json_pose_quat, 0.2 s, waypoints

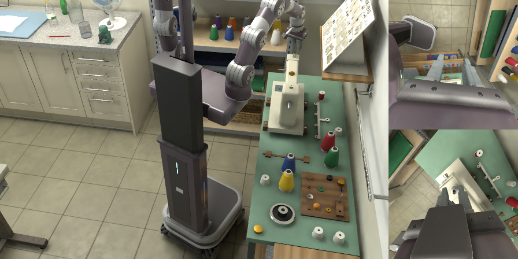R 581 -240 334, 23 -3 -97, -13 -99 0, 25. L 297 250 424, 14 4 -99, 97 21 14, 44. Base. Camera -1203 -873 1418, 59 45 -67, 57 -82 -4
{"right": {"position": [0.581, -0.240, 0.334], "rotation": [0.008, 0.991, -0.062, 0.114], "gripper": 0.025}, "left": {"position": [0.297, 0.250, 0.424], "rotation": [0.041, 0.625, 0.778, 0.057], "gripper": 0.044}, "base": [0.000, 0.000, 0.000]}

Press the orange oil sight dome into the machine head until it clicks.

{"right": {"position": [0.566, -0.249, 0.358], "rotation": [0.008, 0.991, -0.062, 0.115], "gripper": 0.045}, "left": {"rotation": [0.043, 0.627, 0.775, 0.059]}}
